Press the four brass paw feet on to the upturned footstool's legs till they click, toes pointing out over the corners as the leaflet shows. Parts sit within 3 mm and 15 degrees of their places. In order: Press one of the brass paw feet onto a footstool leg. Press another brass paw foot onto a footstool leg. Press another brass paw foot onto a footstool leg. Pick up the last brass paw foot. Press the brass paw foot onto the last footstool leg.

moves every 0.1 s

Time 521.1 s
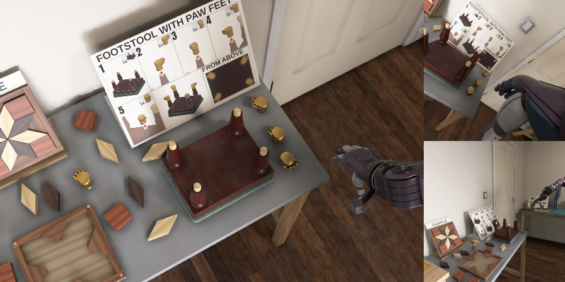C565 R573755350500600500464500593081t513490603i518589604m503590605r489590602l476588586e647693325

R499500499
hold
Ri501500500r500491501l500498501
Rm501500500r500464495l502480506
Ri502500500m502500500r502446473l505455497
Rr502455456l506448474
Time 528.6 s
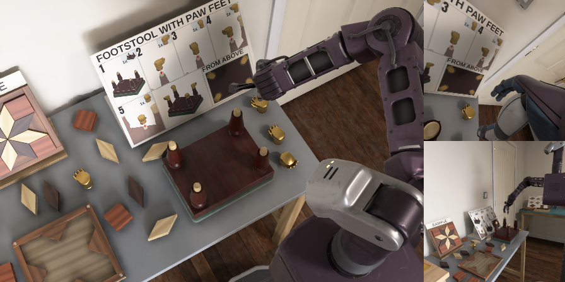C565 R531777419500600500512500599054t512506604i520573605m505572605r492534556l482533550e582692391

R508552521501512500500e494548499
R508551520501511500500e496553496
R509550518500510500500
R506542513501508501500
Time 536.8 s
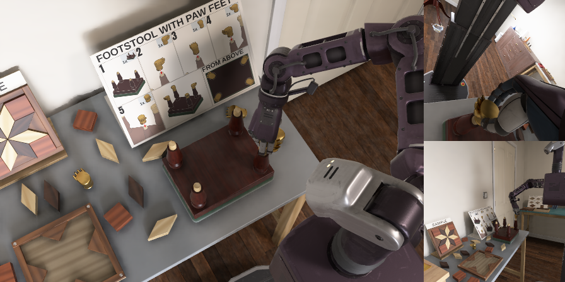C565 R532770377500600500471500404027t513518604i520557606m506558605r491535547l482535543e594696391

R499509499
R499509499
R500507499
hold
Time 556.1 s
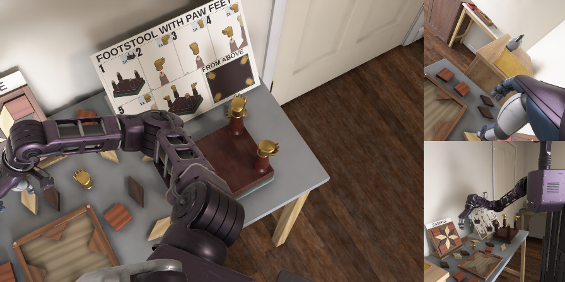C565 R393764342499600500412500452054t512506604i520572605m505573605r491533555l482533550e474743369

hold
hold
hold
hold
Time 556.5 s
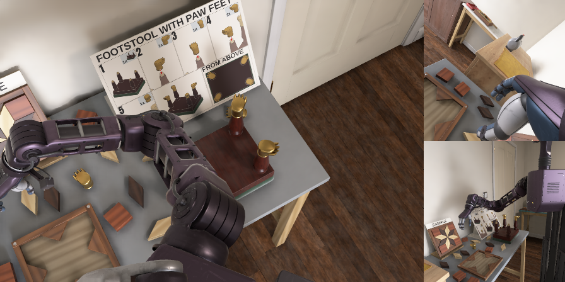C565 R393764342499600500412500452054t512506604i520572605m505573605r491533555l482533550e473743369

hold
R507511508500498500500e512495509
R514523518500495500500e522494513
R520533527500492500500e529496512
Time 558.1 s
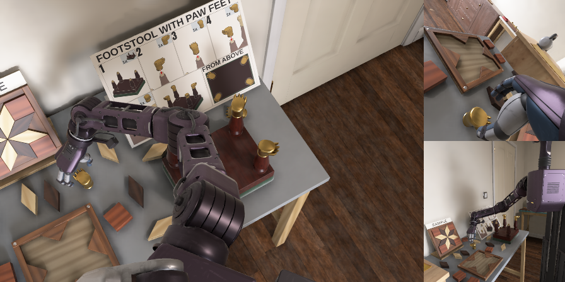C565 R415807373500600500433500426054t512506604i520572605m505573605r491533555l482533550e488746371

hold
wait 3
R499498499
hold
R499499499
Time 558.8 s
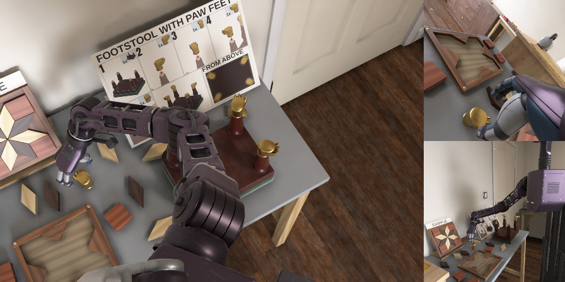C565 R414807373500600500433500426054t512506604i520572605m505573605r491533555l482533550e488745371

hold
hold
hold
R502510499500501500500t500504500i500498500m500499500
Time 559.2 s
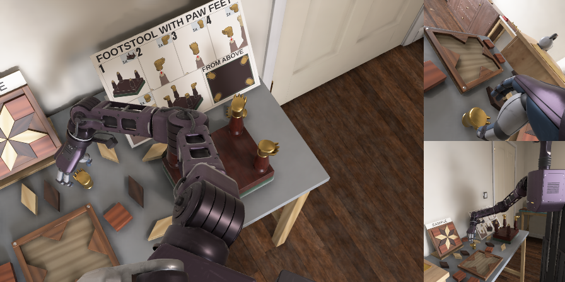C565 R414807373500600500433500426054t512506604i520572605m505573605r491533555l482533550e487746371

R503520500t501509500i500495500m500496499r500500499l501500498
R503523500500501500500t500506500i500494500m500495500r500501500l501500500
R501518500t500505500i500495500m500495500
R500513499t500504500i500495500m500495500r500500501
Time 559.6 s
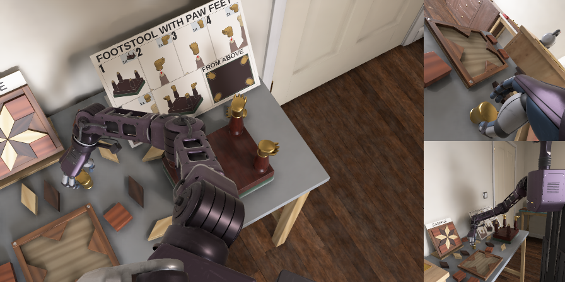C565 R415815373500600500432500427042t513513604i520566605m505568605r492534555l482533550e486748368

R500508499i500495500m500495500
Rt500504500i500495500m500495500
R500501499t500503500i500495500m500495500
Rt500504500i500496500m500495500
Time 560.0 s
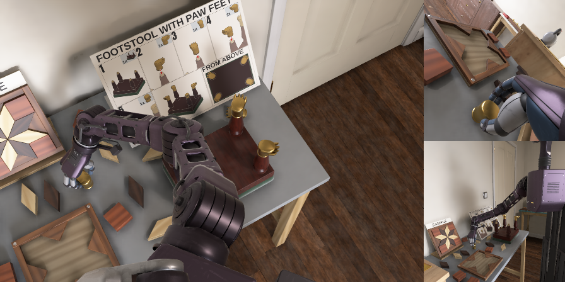C565 R415817373500600500432500426032t513517604i520561605m505562605r492534556l482533550e485749367

Rt500504500i500496500m500495500
Rt500504500i500495500m500495500
Rt500504499i500498499m500498499r500500499l500500499
Rt501512497i499495499m500495498r500500498l500500498
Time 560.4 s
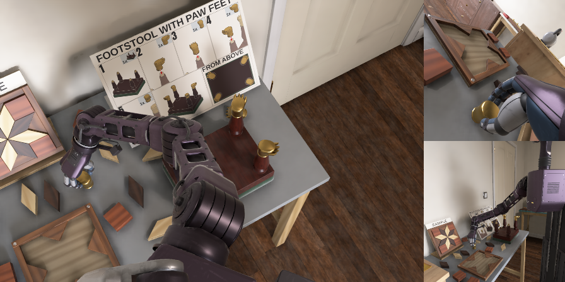C565 R415817373500600500432500426029t513517605i520559605m505559605r492534555l482533550e484749367

Rt501520495i499493498m500493497r500500497
Ri499492498m500492497l501500498
R504491499500499500500t501519495i499490498m499490497r500500498l501500498
R510476500500498500500r500500498
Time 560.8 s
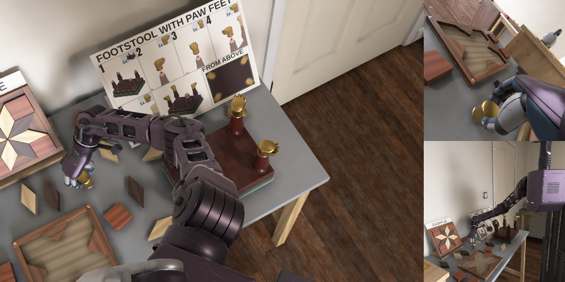C565 R416815374500600500433500426027t513520604i520559605m505559605r492533553l483533547e485749367

R520463501500495500500r500500498l500500498
R532458502500493500500r500500498l500500498
R540459503500491500500
R544460504499490500500r500500498l500500498
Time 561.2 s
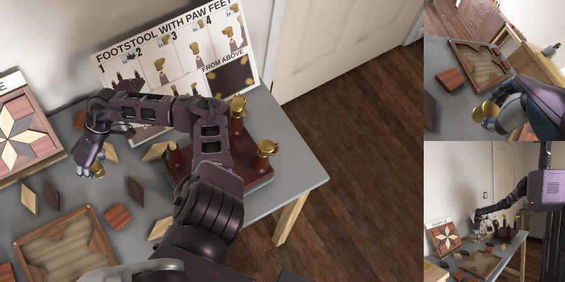C565 R428799375499600501440500420027t513520604i520558605m505559605r492533551l482533545e499741375

R545462504499489499500
R546462504499488499500
R546463504499488499500r500501498l500501499e535453514
R547464505500488500500
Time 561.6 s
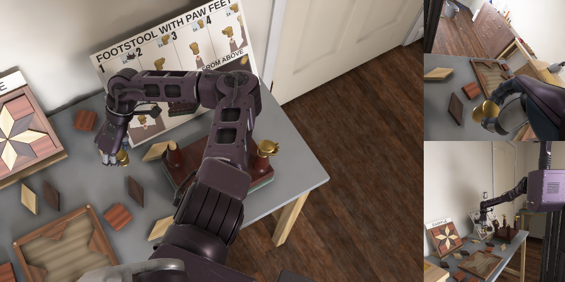C565 R446785377500600500453500412027t513519604i520558605m505559605r492534549l482533544e514726381

R548464505500489500500
R547464505499489499500
R546465504499489499500
R545466504499490499500r500501499l500501499e500417497
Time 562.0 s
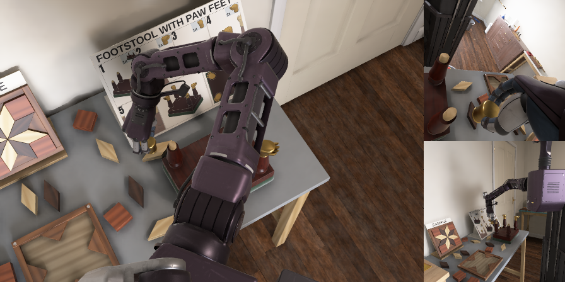C565 R465771380500600500467500405027t513519604i520558605m505559605r492534548l482534544e522696385

R539474504500493500500
R531487504500495500500
R521497503
R510501501r499501500
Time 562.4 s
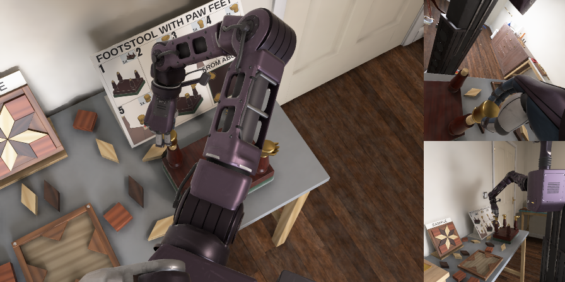C565 R476767381500600500473500404027t513519604i520558605m505559605r492535547l482535543e522679382

hold
hold
hold
hold
hold
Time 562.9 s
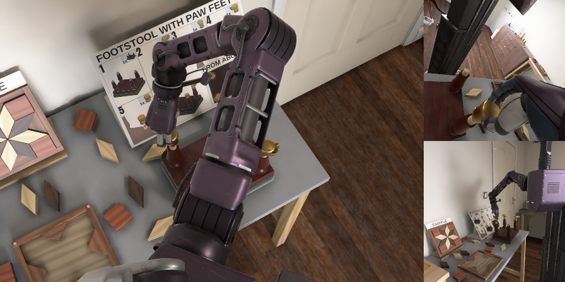C565 R476767381500600500473500404027t513519604i520558605m505559605r491536547l482535543e522679382

R498504500500499500500
R497509501
R498510501
R499509500
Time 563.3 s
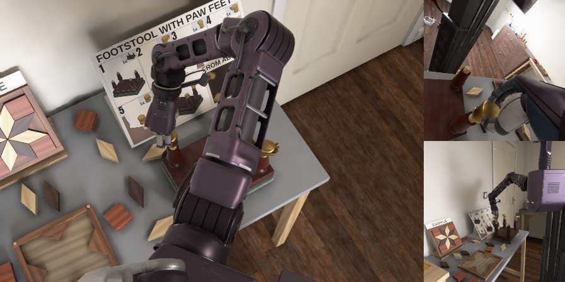C565 R475770382500600500474500403027t513519604i520558605m505559605r491536547l482535543e522682383

R500509499
R500510499
R499506499
R499502499
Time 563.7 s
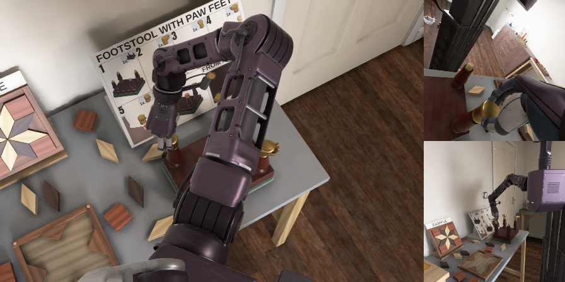C565 R475773382500600500474500403027t513519604i520558605m505559605r491536547l482535543e522685384

hold
hold
hold
R499502499t502527491i499486496m500487495
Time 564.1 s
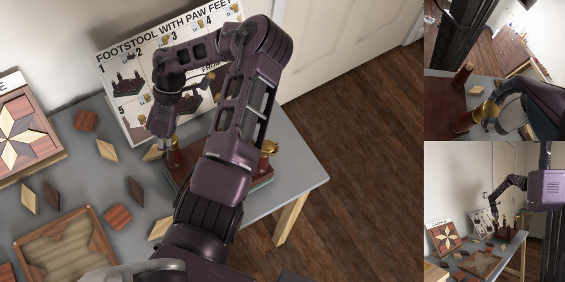C565 R475773382500600500474500403027t513519604i520558605m505559605r491536547l482535543e522685384

R499505499t502529489i499485495m500485494
R500509499t503531489i498483495m500484494
R500510499t503531488
R500509499
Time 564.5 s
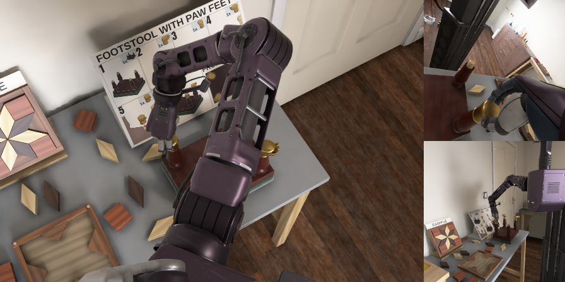C565 R475776382500600500474500403026t512519604i520557605m506558605r491536547l482535543e522688384

R500512499
R500513500
R500514500
hold
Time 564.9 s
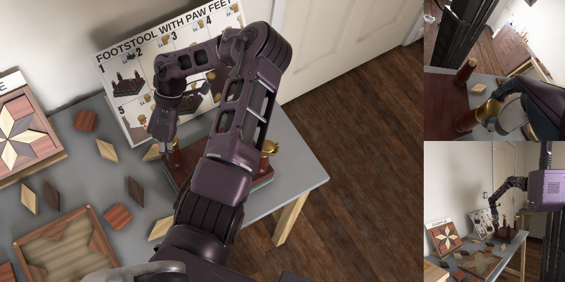C565 R476779382500600500474500403023t512521604i519556605m506557604r491536547l482535543e522690384

hold
hold
R499503499t503528490i499486495m499487495
R500502499t503526491i499487496
R500498499t502525491m499488496
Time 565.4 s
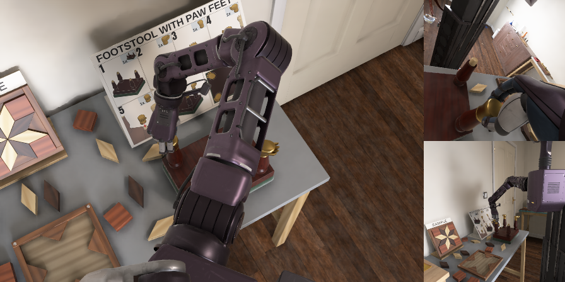C565 R476778382500600500474500403024t513521604i520556605m506557604r491536547l482535543e522690384

R500494499t502525492
Rt502524492i498488496
hold
hold
R499498499t501512497i499494498m500494498
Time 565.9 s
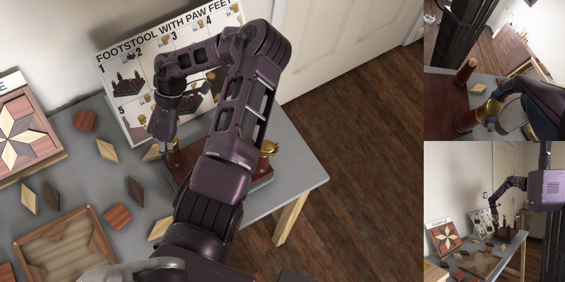C565 R476778382500600500474500403024t512520604i520557605m505558605r491536547l482535543e522689384

R499500499t500501500i501500500m500499500
Rt500498500i500502500m500502500
Rt500496500i500504500m500504500
Rt500490500i500510500m500511500r500500501l500500501
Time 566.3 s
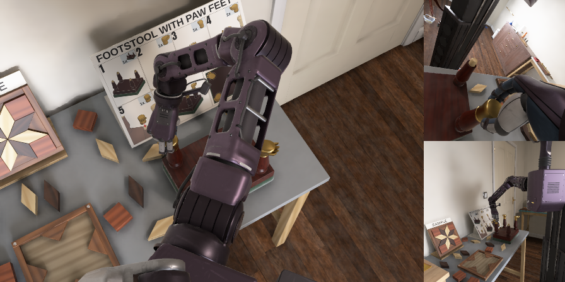C565 R476778382500600500474500403029t513518604i520559605m506560605r491536547l482535543e522690384

R501497500500501500500t500484500i500514500m500515500r500497503l500499504
R504484505500507501500t500489500i500511500m500511500r500498505l500499503
R508471511501514503500t500495500m500505500r500499503l501499505
R514473521502523505500r500500502
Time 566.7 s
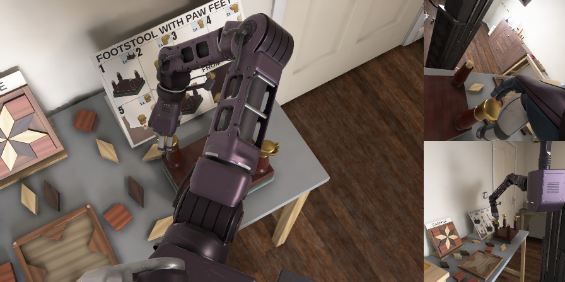C565 R477773384499600500465500406055t512505605i520572605m506573605r491534551l482534546e523682383

R519483529504530506500t500501500r500500502l501499503
R521494534505534506500l500499502
R521498534505535506500r500500502l500500501
R519501531506534505500r500500502l500500501
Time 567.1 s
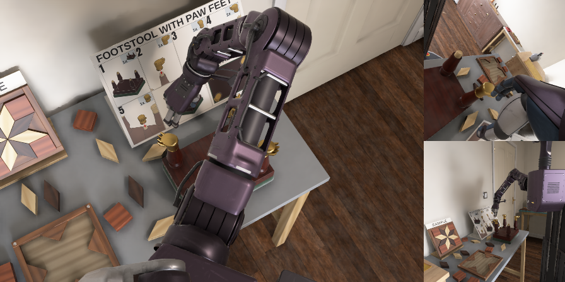C565 R484768397492599508429500430054t512506605i520573605m506573606r491533553l482533549e529674378

R518502529507534504500
R517503527507534503500
R516504527507534503500r500500501
R515504527508534502500
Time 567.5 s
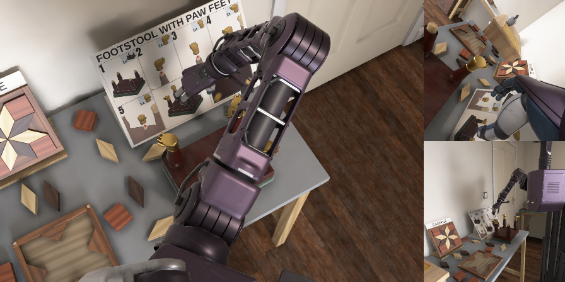C565 R492769409493598521405500469054t512506605i520573605m506573606r491533555l482533550e536674375

R515505527509535501500
R514505526509535500500
R513506526508534499500
R512507525508534498500
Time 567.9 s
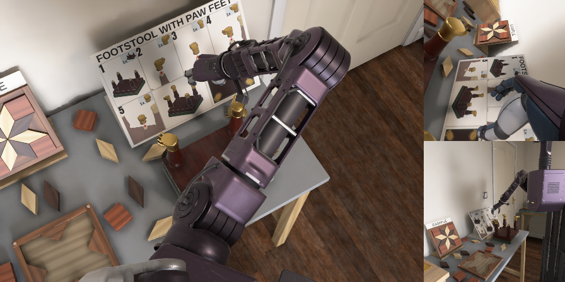C565 R498771421505595532401500516054t512506605i520573605m506573606r491533555l482533550e544678371

R512509526508534497500
R511512525508534496500e513538496
R510516524507534495500e500537505
R506521521507534494500
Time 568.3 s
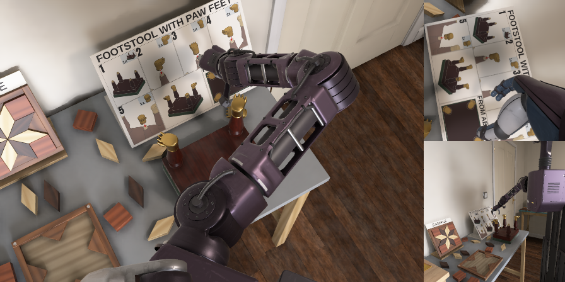C565 R505777431526591533420501560054t512506605i520573605m506573606r491533555l482533550e550693369

R502526515507534494500
R499530508506534493500
R498531503506534492500e445511535
R499533497505534492500e435509534
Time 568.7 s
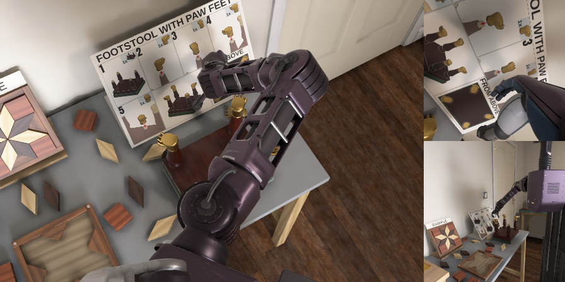C565 R507789434547585522456502590054t512506605i520573605m506573606r491533555l482533550e536701378

R500535492504534492500e433516526
R504537486502534492500e439526518
R506537482501533492500
R507535482500527493500
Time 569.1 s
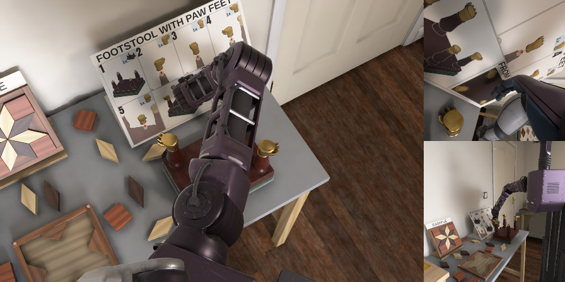C565 R510803429561579499500501600054t512506605i520573605m506573606r491533555l482533550e513709386

R504530486500520495500
R501518491500510498500
R499507496
hold
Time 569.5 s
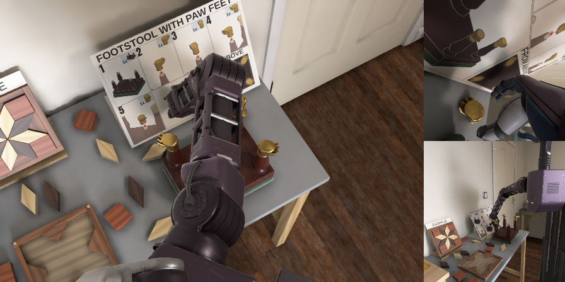C565 R512811425563576488519500598054t512506605i520573605m506573606r491533555l482533550e504717386

R499500499500500500500
hold
hold
R503508499
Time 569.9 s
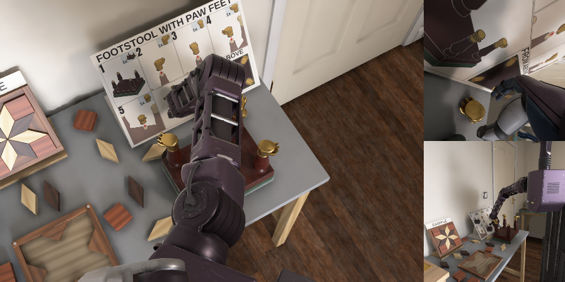C565 R511811425563576488519500598054t512506605i520573605m506573606r491533555l482533550e504717386

R508516499t500501500m500499500e497516496
R510519499500501500500t500506500i500497500m500497499r500500499
R508517498t500505500i500495500m500495500r500501500
R505512498t500505500i500495500m500495500
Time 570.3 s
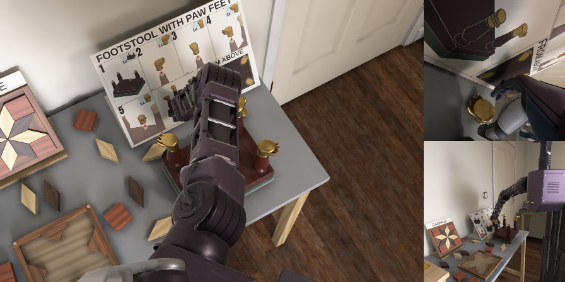C565 R515818425563576487520501598048t512510605i520570605m506570605r491534555l482533550e502723384

R503507498501500500500t500504500i500495500m500495500r500500501
R502503499t500504500i500495500m500495500
R500501498t500504500i500495500m500495500
Rt500504500i500495500m500495500
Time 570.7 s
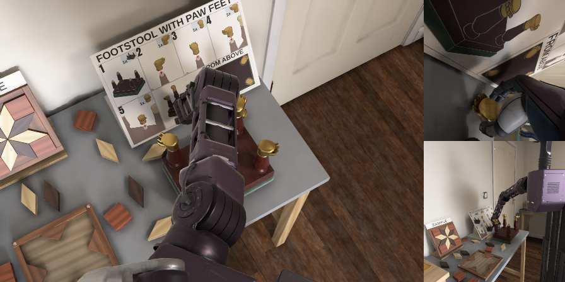C565 R516820425563576487520500598038t513514605i520564605m506564605r491534556l482533550e502725383

Rt500504500i500495500m500495500
Rt500504500i500495500m500495500
R500499498t500504500i500495500m500495500
Rt500499500i500497500m500495500
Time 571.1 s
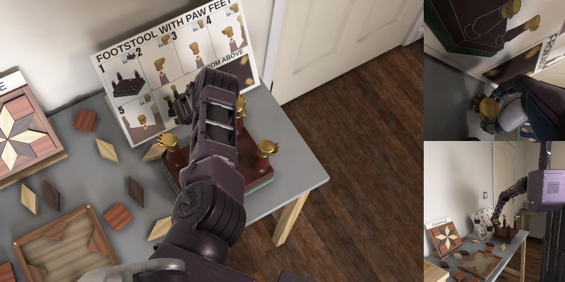C565 R515820425563576488520500598029t513517605i520559606m506559605r491534556l482533550e502725383

Rt500504499m500498499
Rt501512497i499495498m499496498r500500498l500500498
Rt501521495i499492498m499494497l501500498
Rt501521495i499491498m499492497r500500497
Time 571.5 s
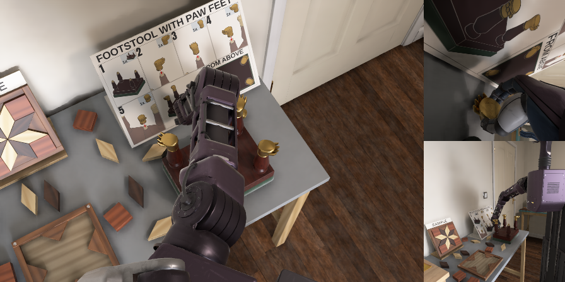C565 R515820425563576488520500598027t513518604i520558605m505558605r492534554l482533549e502724383

Ri499490498m500491497l501501498
Ri499489497r500500498
Rr500500498l500500498
Rr500500498l500500498
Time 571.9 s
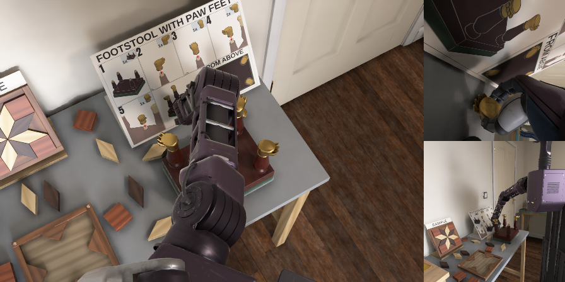C565 R516820425563576487520500598026t513519604i520558605m505558605r492534552l482534547e502724383

R499489500500498501500
R497472500500493505500r500500498l500500498
R493456502499487510500
R488446502498481515500
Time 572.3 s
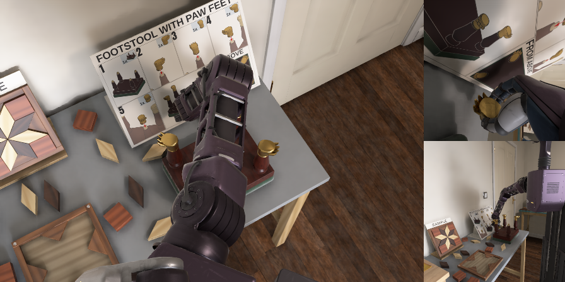C565 R514811426559580492511501599026t513519604i520558605m505558605r492533550l482533545e510714386

R484443501497476518500r500501498l500501499
R482443497495473519500
R480445490493472520500
R480448482491472519500e556467467
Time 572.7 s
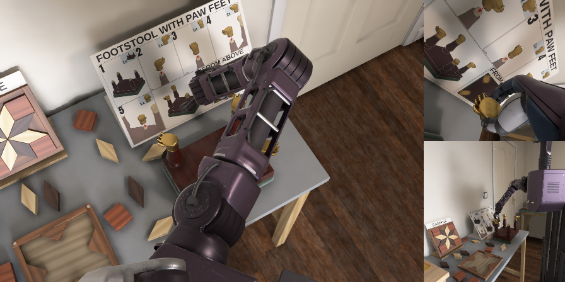C565 R507790425538592503476507597026t512519604i520558605m505558605r492534548l482534544e535696379

R481451475489473518500e544469468
R482454470488473517500
R482457469487475515500
R483461469488478513500t502519495r500501499l500501499
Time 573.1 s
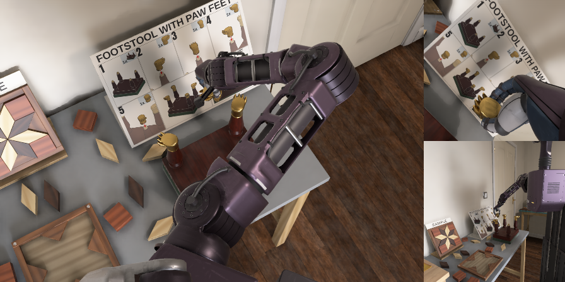C565 R499772414517599498441512580026t512519604i520558605m505558605r492534548l482534544e549683368

R484466472489482510500e490455492
R485472476491485508500e490465494
R487477480493489506500
R491486486495493503500
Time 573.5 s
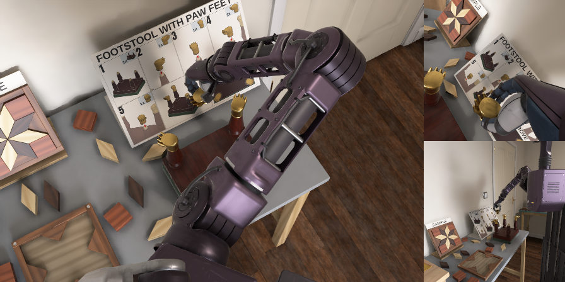C565 R494761404508599488425514564026t512519604i520558605m505558605r492535547l482535543e547669364

hold
hold
hold
hold
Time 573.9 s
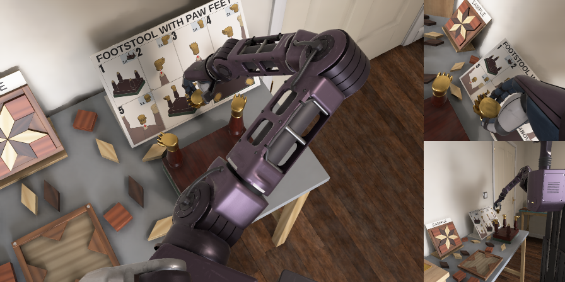C565 R493759402507599486423515562026t512519604i520558605m505558605r492535547l482535543e548669363

hold
hold
R498500498
hold
hold
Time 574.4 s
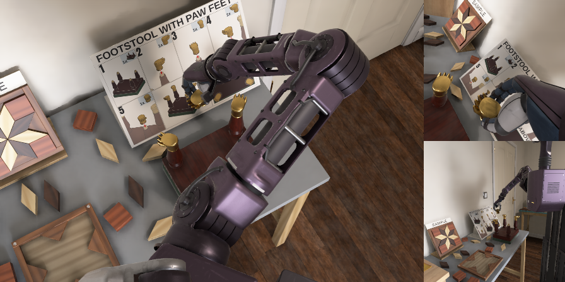C565 R493759402507599486423515562026t512519604i520558605m505558605r492535547l482535543e548669364

R498499499
hold
B499500501
B493504506
B482510515
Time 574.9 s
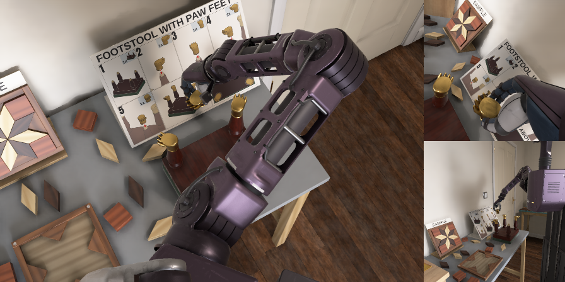C565 R492760401507599485422515561026t512519604i520558605m505558605r492535547l482535543e548669363

B470517525
B458523534
B450528541
B446529544
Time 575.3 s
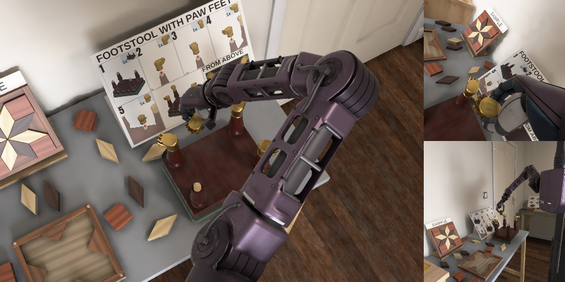C565 R492759383509599486416515553026t512519604i520558605m505558605r492535547l482535543e551669353

B445529545
B449527542
B457524536
Rt503519495r500501500 B466519528
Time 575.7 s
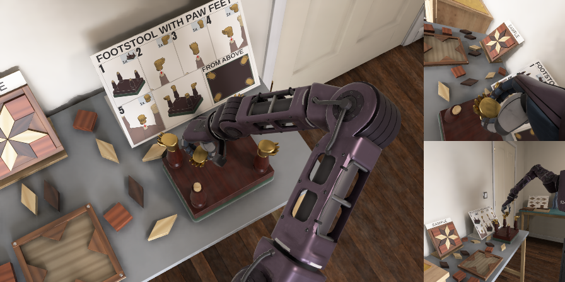C565 R494759364510599488411514543026t512519604i520558605m505558605r492535547l482535543e556669341

R496501500500500500500 B478512518
hold
R497501501
hold
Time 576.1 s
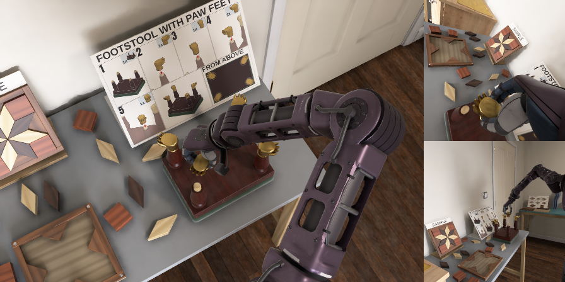C565 R494760362510599488410514541026t513519604i520558605m505557605r492536547l482535543e557670338

hold
hold
hold
hold
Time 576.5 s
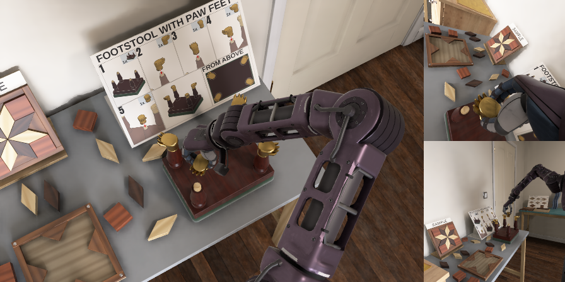C565 R495759361510599488410514541026t513519604i520558605m505557605r492536547l482535543e557669337

hold
hold
hold
hold
